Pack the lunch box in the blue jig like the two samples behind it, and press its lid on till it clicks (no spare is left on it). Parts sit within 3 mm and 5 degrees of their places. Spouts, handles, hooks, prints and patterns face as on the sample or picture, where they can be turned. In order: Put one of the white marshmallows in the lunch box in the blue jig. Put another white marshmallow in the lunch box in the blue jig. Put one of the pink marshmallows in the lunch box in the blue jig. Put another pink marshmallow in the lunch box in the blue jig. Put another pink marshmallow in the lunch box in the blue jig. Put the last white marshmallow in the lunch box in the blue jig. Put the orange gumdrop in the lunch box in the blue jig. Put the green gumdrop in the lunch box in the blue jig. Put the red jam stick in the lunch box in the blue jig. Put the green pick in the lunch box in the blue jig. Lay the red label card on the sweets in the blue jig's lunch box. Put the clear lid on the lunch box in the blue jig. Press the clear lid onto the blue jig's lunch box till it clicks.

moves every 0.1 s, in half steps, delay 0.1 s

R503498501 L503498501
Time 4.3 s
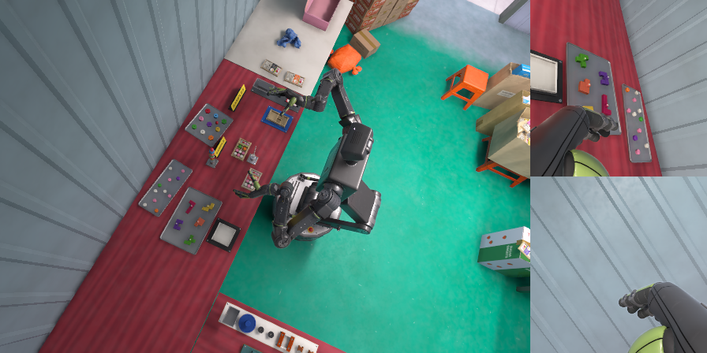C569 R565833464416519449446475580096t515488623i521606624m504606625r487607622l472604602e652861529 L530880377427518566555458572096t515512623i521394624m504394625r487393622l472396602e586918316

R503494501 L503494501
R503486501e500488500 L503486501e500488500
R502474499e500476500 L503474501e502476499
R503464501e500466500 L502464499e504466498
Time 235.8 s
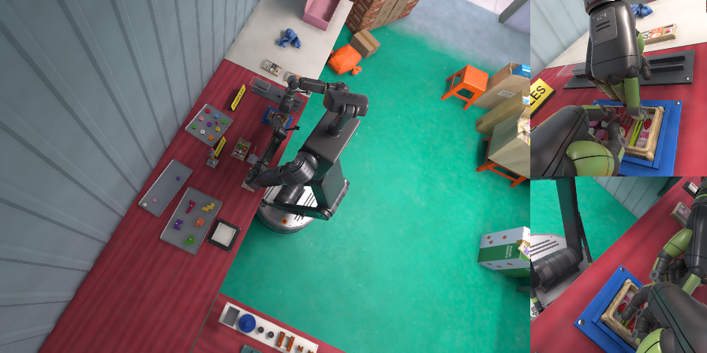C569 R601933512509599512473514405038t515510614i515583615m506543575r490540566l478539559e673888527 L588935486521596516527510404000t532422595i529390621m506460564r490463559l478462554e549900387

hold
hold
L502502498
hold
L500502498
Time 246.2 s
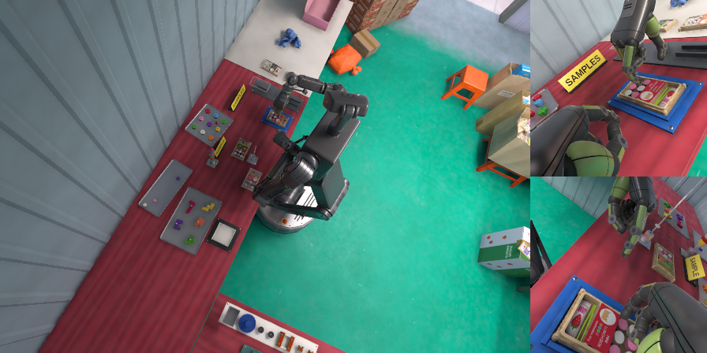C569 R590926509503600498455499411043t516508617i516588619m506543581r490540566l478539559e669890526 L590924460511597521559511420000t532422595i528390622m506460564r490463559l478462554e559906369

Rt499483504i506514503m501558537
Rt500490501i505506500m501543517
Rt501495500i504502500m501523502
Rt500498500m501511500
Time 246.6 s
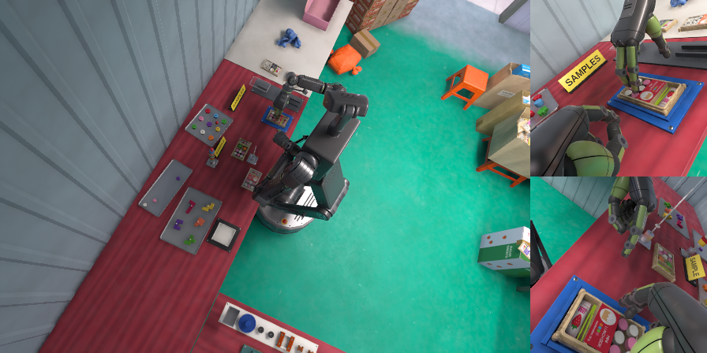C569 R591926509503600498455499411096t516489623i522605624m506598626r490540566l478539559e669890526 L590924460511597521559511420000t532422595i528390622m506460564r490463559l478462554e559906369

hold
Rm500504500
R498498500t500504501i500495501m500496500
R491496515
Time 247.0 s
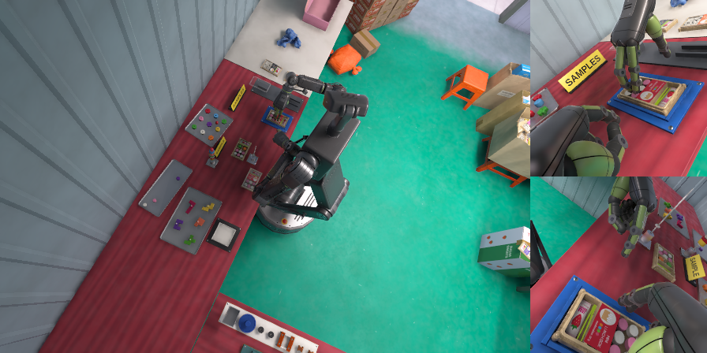C569 R590926509503600498455499411096t515488623i523606624m506606625r490540566l478539559e669890526 L590924460511597521559511420000t532422595i528390622m506460564r490463559l478462554e559906369

R480492531t500505501i500493501m500495500
R467488550500500502500t500506501i500495500m500495500
R456486565
R451484575502498502500i500499500m500499500
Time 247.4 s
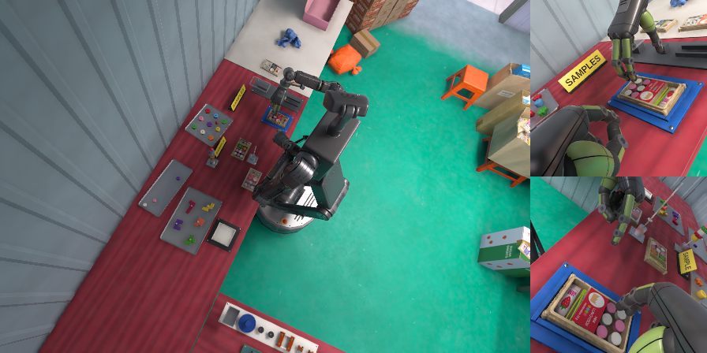C569 R585925518502600498455499411088t516495625i523597625m506599625r490540566l478539559e664889528 L590924460511597521559511420000t532422595i528390622m506460564r490463559l478462554e559906369

R449484580502496502500t500508501i500497501m500497500r500501498l501500499
R449486582502496502500t500501500i500499500m500499500r499500500l501500500
R449490580502496502500t500505501i500496501m500496500r500500499l500500499
R449494580502498504500t499496499i501502499m500500499r500500501l500500501
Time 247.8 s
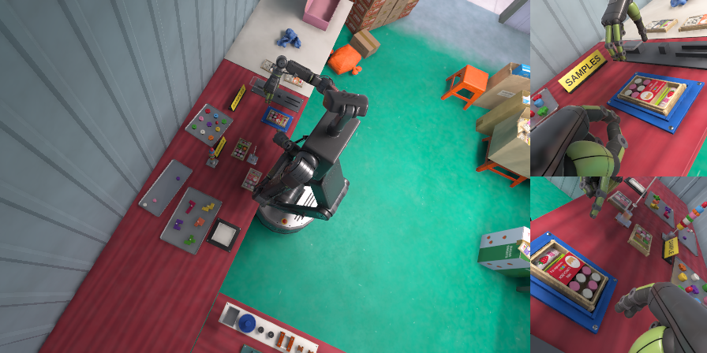C569 R574923535501600498457499410081t516500625i523595626m506597625r490540565l479539559e650885532 L590924460511597521559511420000t532422595i528390622m506460564r490463559l478462554e559906369

R449498580502498504500m500501500
R451500577m500501500
R456500567i500501500
R467500552
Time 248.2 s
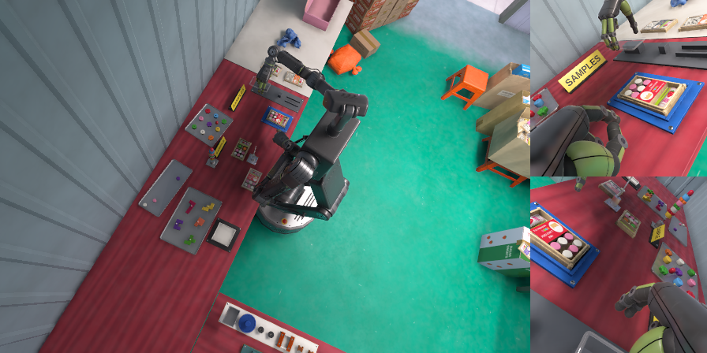C569 R563923553500600498459498409085t515497624i524597625m506597625r490540566l479539560e632876535 L590924460511597521559511420000t532422595i528390622m506460564r490463559l478462554e559906369

R478500536
R491498517502498500500
hold
hold
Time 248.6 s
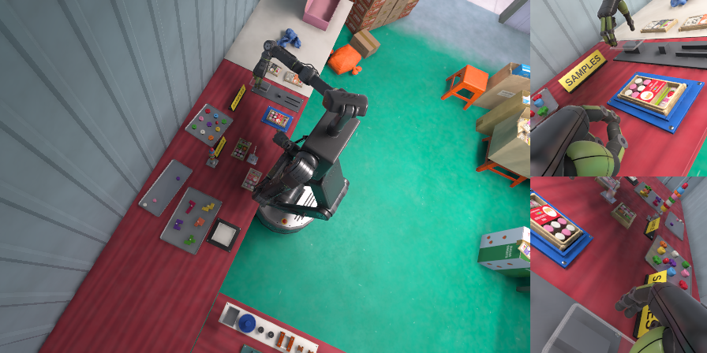C569 R559923559500600498460498409086t515496624i524597625m506597625r490540566l479539560e618866534 L590924460511597521559511420000t532422595i528390622m506460564r490463559l478462554e559906369

hold
R504508500
R506518500
R504522500
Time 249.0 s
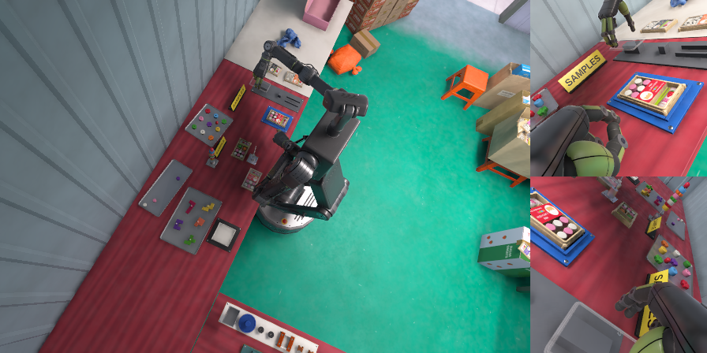C569 R559925560500600498460498409086t515496624i524597625m506597625r490540566l479539560e618866534 L590924460511597521559511420000t532422595i528390622m506460564r490463559l478462554e559906369

R504522500
R502518498
R500512496
R500502498502500502500
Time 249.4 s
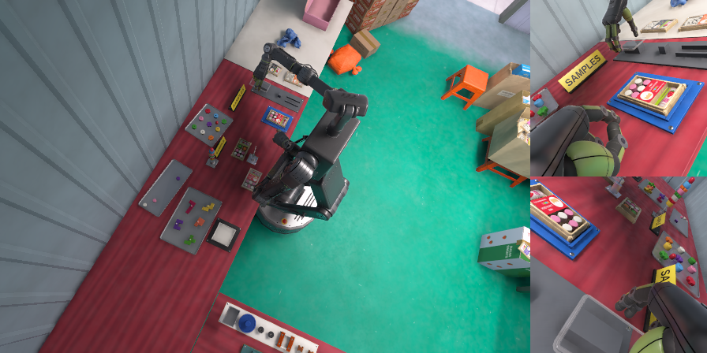C569 R560930560500600498460498409086t515496624i524597625m506597625r490540566l479539560e616866533 L590924460511597521559511420000t532422595i528390622m506460564r490463559l478462554e559906369

R502498498
hold
Rt500505500i500495500m500495500
hold
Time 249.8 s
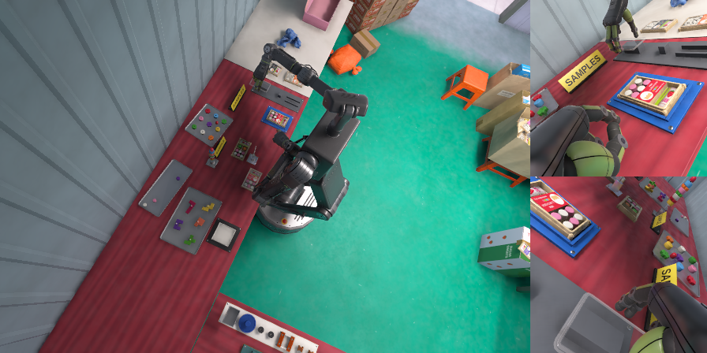C569 R560930560499600499460499409086t515496624i524597625m506597625r490540566l479539560e616866533 L590924460511597521559511420000t532422595i528390622m506460564r490463559l478462554e559906369

Rt500505500i500495500m500495500
Rt500502500i500499500m500499500
Rt500503500i500498500m500498500r500500499l500500499
Rr500500498l500500498
Rr500500497
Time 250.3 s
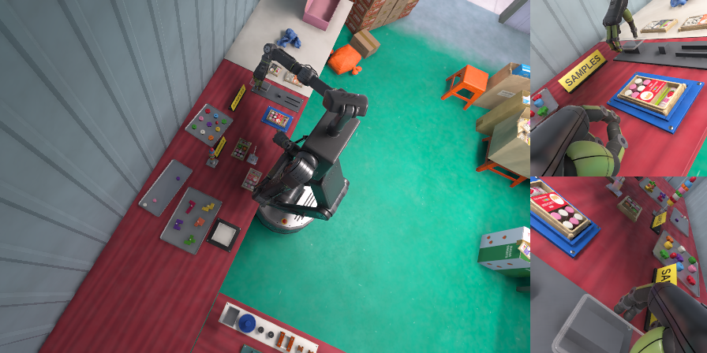C569 R560930560499600499460499409075t515502624i524592625m506592625r490540566l479539560e616866533 L590924460511597521559511420000t532422595i528390622m506460564r490463559l478462554e559906369

Rt500503500i500498500m500498500l500500498
hold
hold
hold
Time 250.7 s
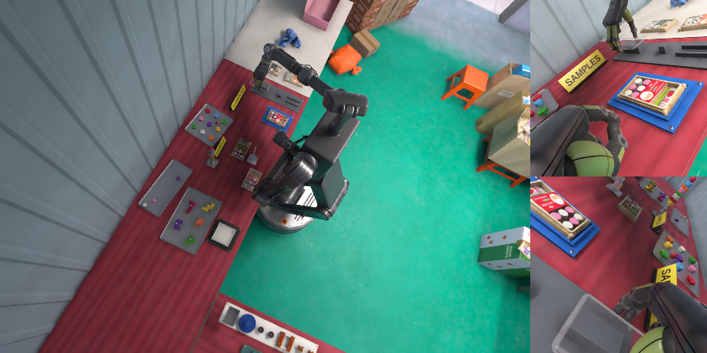C569 R560930560499600499460499409074t515502624i524591625m506591625r490540563l478539557e616866533 L590924460511597521559511420000t532422595i528390622m506460564r490463559l478462554e559906369

R502488496
R502478494
R509476481
R520476465
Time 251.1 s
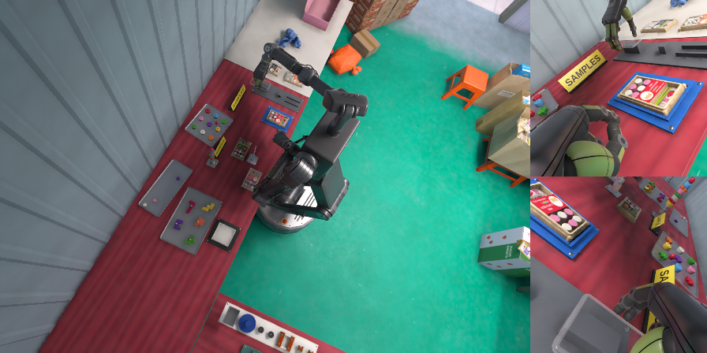C569 R560928560499600499460499409074t515502624i524591625m506591625r490540563l478539557e618867533 L590924460511597521559511420000t532422595i528390622m506460564r490463559l478462554e559906369

R532484446
R539494429
R545500417
R546498411498500500500
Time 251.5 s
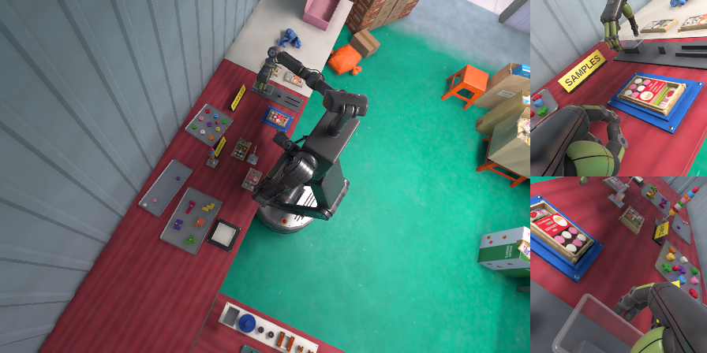C569 R566925550499600500459499409074t515502624i524591625m506591625r490540563l478539557e634879534 L590924460511597521559511420000t532422595i528390622m506460564r490463559l478462554e559906369

R548500409
R548500411
R548500411
R546500411
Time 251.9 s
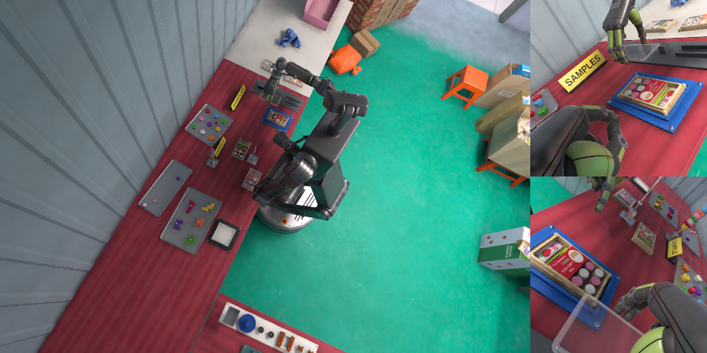C569 R576926531499600499459499409074t515502624i524591625m506591625r490540563l478539557e651888530 L590924460511597521559511420000t532422595i528390622m506460564r490463559l478462554e559906369

R544502415
R543504421
R538508431
R530512444
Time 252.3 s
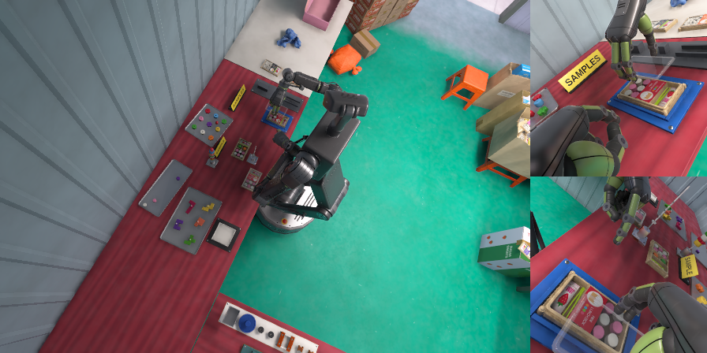C569 R585926515499600499459499409074t515502624i524591625m506591625r490540563l478539557e664891526 L590924460511597521559511420000t532422595i528390622m506460564r490463559l478462554e559906369

R521512458
R514508471
R507502485
hold
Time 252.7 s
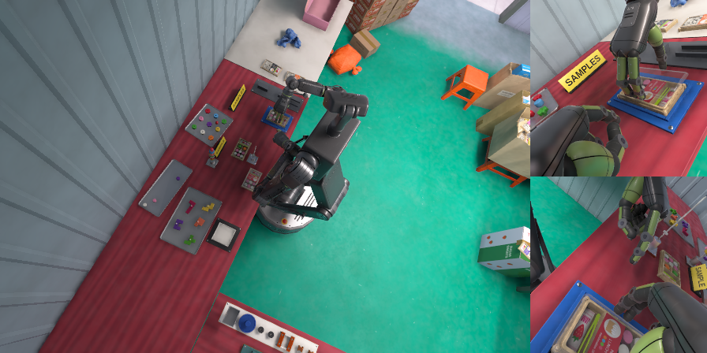C569 R591929504499600499459499409074t515502624i524591625m506591625r490540563l478539557e670892524 L590924460511597521559511420000t532422595i528390622m506460564r490463559l478462554e559906369

R500498498
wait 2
R496502496500498500500
R490504497500498502500
R488504497
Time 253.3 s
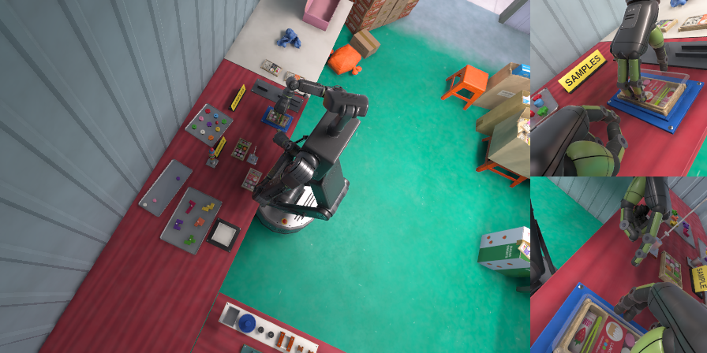C569 R591929503499600499459499409074t515502624i524591625m506591625r490540563l478539557e670893523 L590924460511597521559511420000t532422595i528390622m506460564r490463559l478462554e559906369

R488504497
R490504497502500500500
R494506496
R498506498
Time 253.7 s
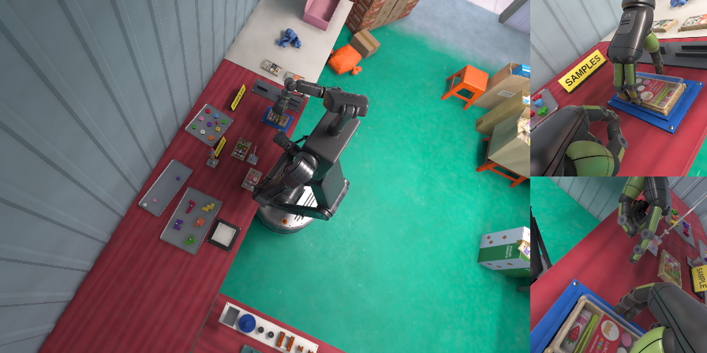C569 R589931503498600499460498408074t515502624i524591625m506591625r490540563l478539557e668894523 L590924460511597521559511420000t532422595i528390622m506460564r490463559l478462554e559906369

R500506498
R500504498
R500502498
hold
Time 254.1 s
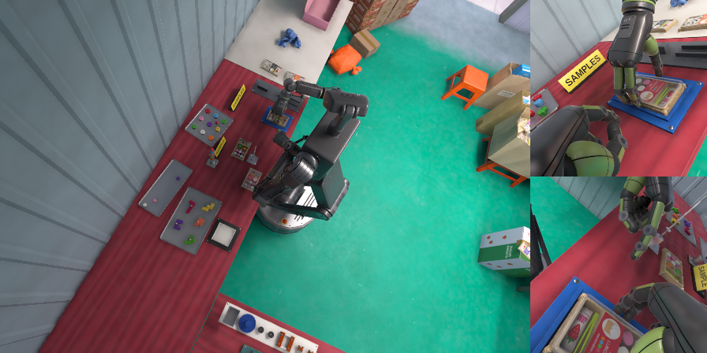C569 R588932503498600499460499408074t515502624i524591625m506591625r490540563l478539557e668894522 L590924460511597521559511420000t532422595i528390622m506460564r490463559l478462554e559906369

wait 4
Rt500501500i500499500m500499500
R500500498t500499500i500501500m500501500
Rt500497500i500504500m500504500
Rt500495500i500505500m500505500
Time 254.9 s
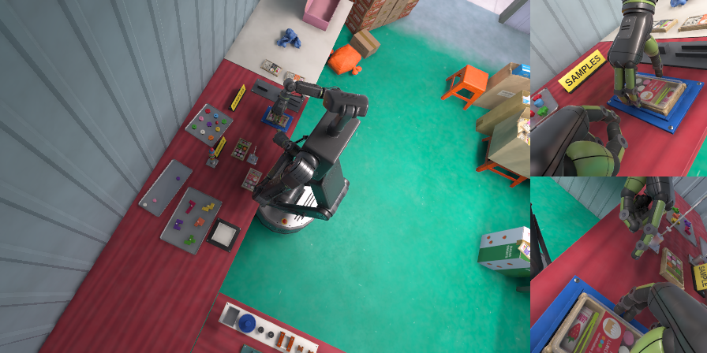C569 R588933503498600499460499408075t515501624i524591625m506591625r490540563l478539557e668894522 L590924460511597521559511420000t532422595i528390622m506460564r490463559l478462554e559906369

Rt500496500
Rt500498500r500500502l500500501
Rl500500502
hold
Rr500500501
R500494498r500500501l501500501
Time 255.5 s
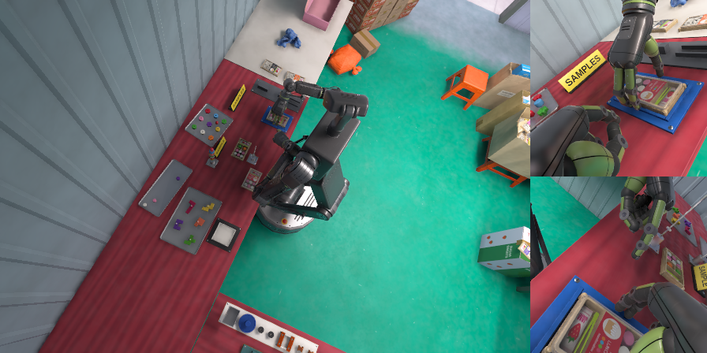C569 R588933503498600499460499408084t514497624i524596625m506596625r490540565l478539559e668894522 L590924460511597521559511420000t532422595i528390622m506460564r490463559l478462554e559906369

R500482498500502500500
R500470498498506500500
R496470500494514500500
R490474505492524499500
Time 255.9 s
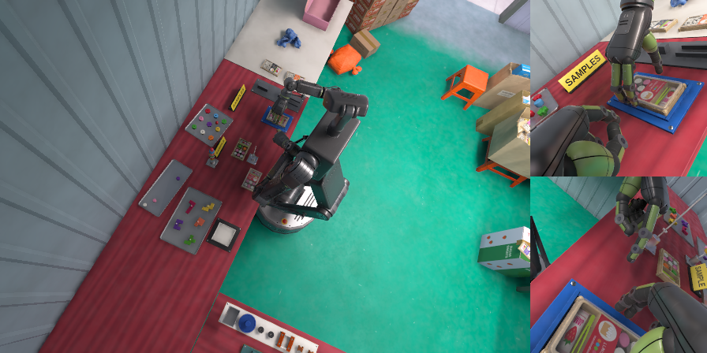C569 R588930503498600499458498409084t514497624i524596625m506596625r490540566l479539559e668894523 L590924460511597521559511420000t532422595i528390622m506460564r490463559l478462554e559906369

R486478507490530499500
R484484507490530501500
R480488507490528501500
R479490509492526501500
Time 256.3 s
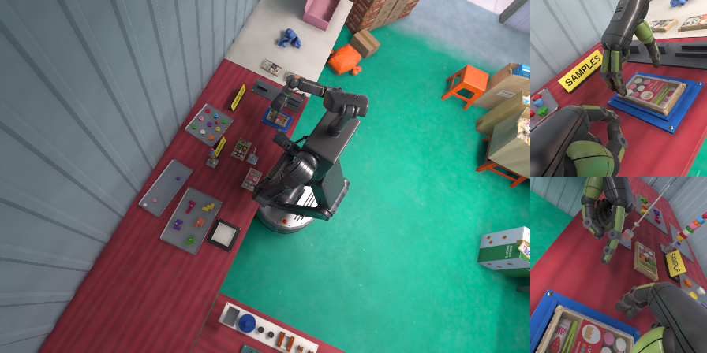C569 R585925504498600493443493418084t514497624i524596625m506596625r490540566l479539559e669894522 L590924460511597521559511420000t532422595i528390622m506460564r490463559l478462554e559906369

R486494505496518500500
hold
R500498498500500500500
R500498498
